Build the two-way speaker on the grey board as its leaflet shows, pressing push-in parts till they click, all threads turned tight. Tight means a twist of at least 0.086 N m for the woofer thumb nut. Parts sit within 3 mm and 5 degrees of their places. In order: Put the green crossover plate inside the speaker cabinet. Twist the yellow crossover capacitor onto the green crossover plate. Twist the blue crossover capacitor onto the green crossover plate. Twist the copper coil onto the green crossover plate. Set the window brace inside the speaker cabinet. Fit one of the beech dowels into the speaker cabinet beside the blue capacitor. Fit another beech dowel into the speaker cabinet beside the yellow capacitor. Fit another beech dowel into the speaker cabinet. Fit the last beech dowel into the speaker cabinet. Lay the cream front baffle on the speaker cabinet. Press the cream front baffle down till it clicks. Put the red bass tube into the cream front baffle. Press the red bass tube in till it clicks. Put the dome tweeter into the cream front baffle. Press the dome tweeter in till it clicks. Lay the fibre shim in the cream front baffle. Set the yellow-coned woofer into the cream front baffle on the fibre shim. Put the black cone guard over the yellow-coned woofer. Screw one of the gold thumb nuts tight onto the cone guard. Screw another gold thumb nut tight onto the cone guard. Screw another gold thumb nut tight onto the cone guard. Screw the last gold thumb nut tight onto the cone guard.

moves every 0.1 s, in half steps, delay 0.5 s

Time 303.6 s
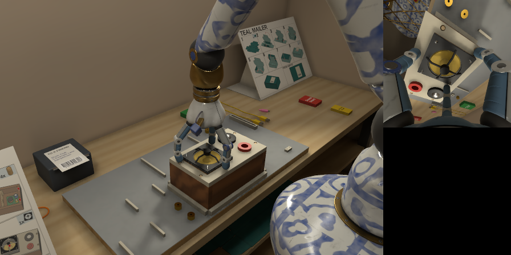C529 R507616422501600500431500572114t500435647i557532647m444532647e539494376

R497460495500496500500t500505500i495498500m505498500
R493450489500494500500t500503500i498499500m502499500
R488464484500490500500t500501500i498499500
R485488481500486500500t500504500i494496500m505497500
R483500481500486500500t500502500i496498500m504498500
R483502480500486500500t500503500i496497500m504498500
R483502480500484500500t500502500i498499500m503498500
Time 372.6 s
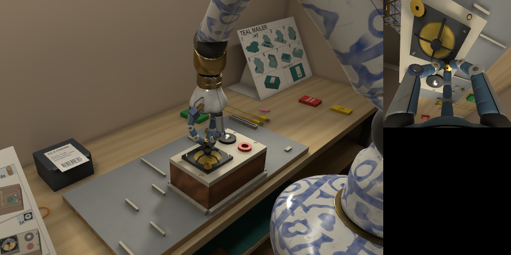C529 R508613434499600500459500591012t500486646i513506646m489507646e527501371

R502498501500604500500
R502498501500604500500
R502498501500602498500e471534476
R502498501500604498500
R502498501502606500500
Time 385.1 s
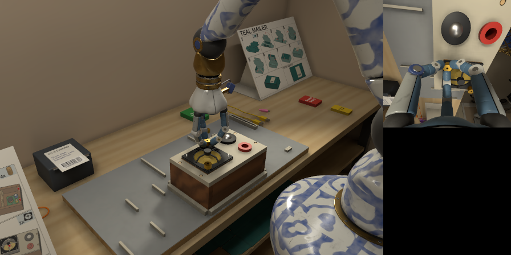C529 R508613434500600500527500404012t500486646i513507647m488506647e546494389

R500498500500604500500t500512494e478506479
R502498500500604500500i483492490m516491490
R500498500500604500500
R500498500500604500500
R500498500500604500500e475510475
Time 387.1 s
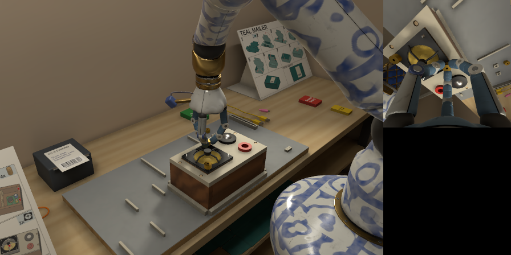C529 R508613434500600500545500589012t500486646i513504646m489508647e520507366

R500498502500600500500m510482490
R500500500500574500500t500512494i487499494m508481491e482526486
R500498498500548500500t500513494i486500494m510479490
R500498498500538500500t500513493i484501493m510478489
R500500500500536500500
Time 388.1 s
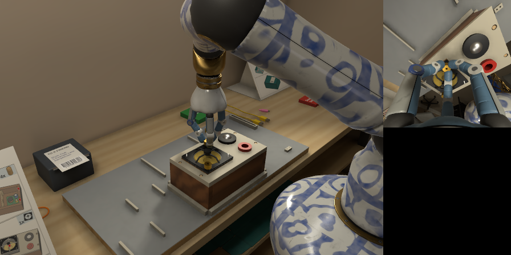C529 R508613434500600499585500447011t500485646i510507646m489509647e509522357

Ri488495493
R500500500500494500500t500507497i494497497m507492495
R498500500500484500500t500501500i499500500m501500500
R499498502500478500500t500499500i501501500m499500500
R500500500500474500500t500498500i501501500m498500500e502496501
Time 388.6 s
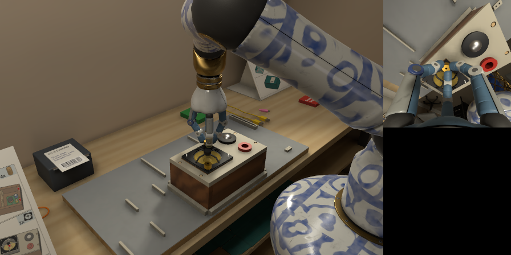C529 R508613433500600500587500450011t500485646i509508646m489508646e510521358

R500500500500480500500t500498499i502501499m498500499
Rt500497500i502501500m498500500
R500500500500498500500t500498500i503501500m497501500
Rt500499500i502501500m498500500
Ri503500500m498500500
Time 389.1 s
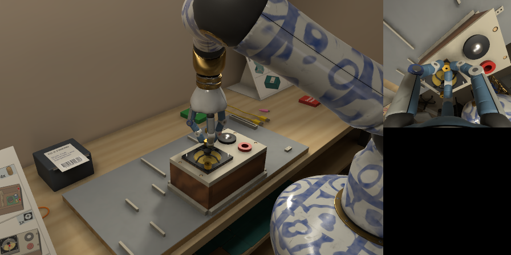C529 R508613434500600500591500459014t500484647i510509646m488510647e510520358

R500494500m498500500
R500486502i503499501
R503474505500494500500m499500500
R509462510500482500500t500499500
R515468519498466500500
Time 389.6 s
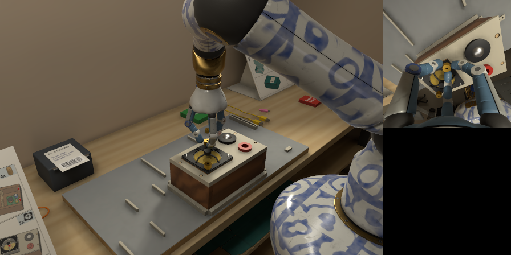C529 R508613434500600500595500468020t500481646i513510646m485510647e511519358

R522488532498448500500
R527504541500436500500e511488547
R529508542500432500500e511492547
R528508540500432500500
R528508540500434500500
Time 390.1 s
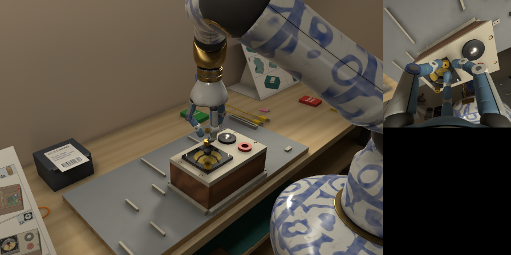C529 R510607435500600500597500477022t500481646i516510647m484510647e514515360

R528506540500432500500
R527506541500432500500
R528508540500432500500e517494545
R529508542500432502500e519496545
R529508542500432502500
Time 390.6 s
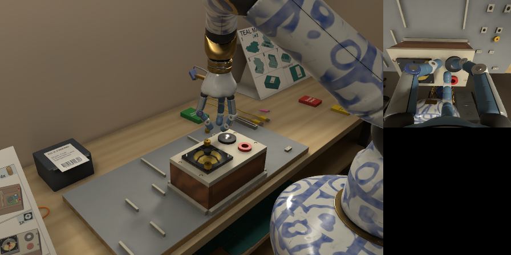C529 R516608445500600499595500531023t500480646i516509647m484510647e517512371

R529508542500432500500
R528508540500432500500
R526506539500432500500
R528506540502432500500m499500500
R528508540502432501500e522506540
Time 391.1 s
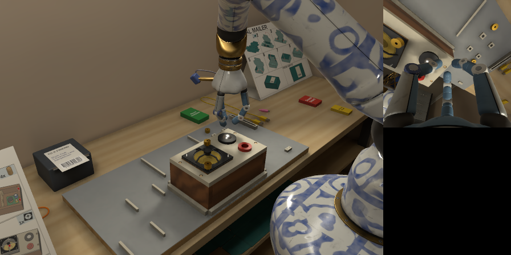C529 R524610456500600499557500582023t500480646i517509647m484510647e522510384

R528510540500432500500
R528514540500432500500
R526528539500436500500
R525550535500442500500
R516564525500458500500
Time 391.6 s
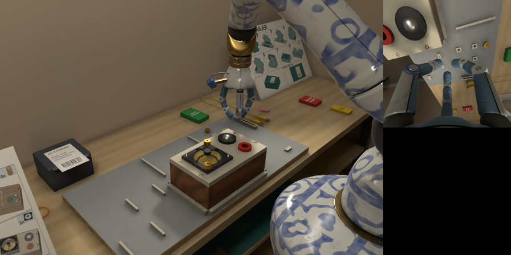C529 R533612469500600500489500599023t500480646i517509647m483510647e531510399

R507568511
R502558501
R501542498
R502524500
hold
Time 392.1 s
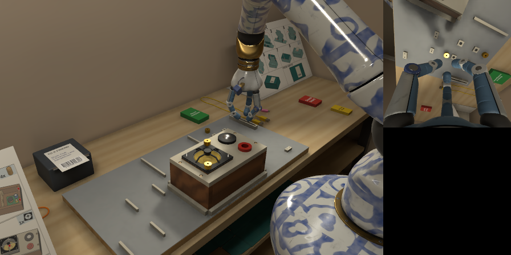C529 R539619478500600500438500579023t500480646i516509647m483510647e536514409

hold
hold
hold
R498510499500498500500
R498520499e493512504
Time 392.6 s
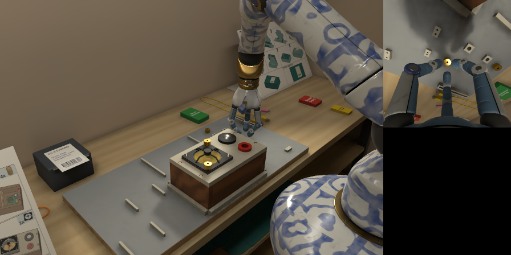C529 R541633480500600500433500574023t500480646i516509647m483510647e536521415

R500522500500498502500e493514506
R500518500e498512507
R500512500e501506504
hold
hold
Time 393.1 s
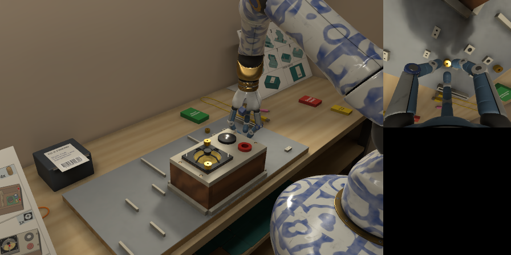C529 R540635480500600500432500573023t500480646i517509647m483510647e536521416

Rt500502500i498499500m503498500
Rt500504500i496498500m504497500
Rt500504500m505497500
Rt500504500i495497500m505497500
Rt500504500i495497500m505497500
Rt500501500i498499499m503499499
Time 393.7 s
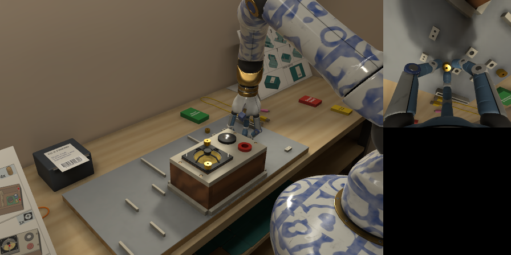C529 R540638480500600500431500573023t500481646i516509647m483510647e535524417

Rt500505498i494496496m507496496
Rt500508495i489494492m512493492
Rt500510495i487493492m513493492
Ri488494493m512493493
Ri489494494
Ri490493494m511493493
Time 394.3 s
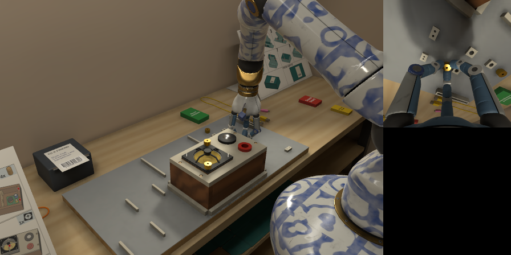C529 R540638480500600500432499573014t500484647i513507648m487507648e535524417

hold
hold
R500486500
R500470500
R502442500
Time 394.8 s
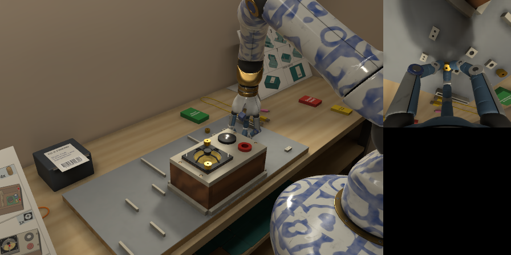C529 R540638480500600500432500573012t500485646i511507646m489507646e535524417

R500416498500498500500
R491404488500482500500
R479410474500462500500
R464430455500436498500e510448448
R452456440500414498500e508454449
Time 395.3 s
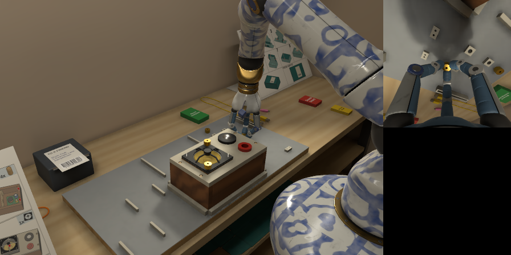C529 R540635480499600500432499573012t500485646i512507646m489507646e535522416

R448476432498404499500t500510495m510493494e512460456
R450484432498402499500e515464461
R450488432500402500500e516470463
R448488432500404500500
R448488432498404500500
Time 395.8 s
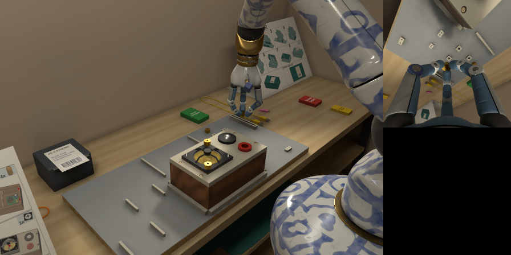C529 R534611472500600501410499543012t500485646i512507646m489506646e540505401

R446488433498402500500
R448490432500404498500
R451488434500406500500
R450488432498404500500
R449488434498404500500e503490479
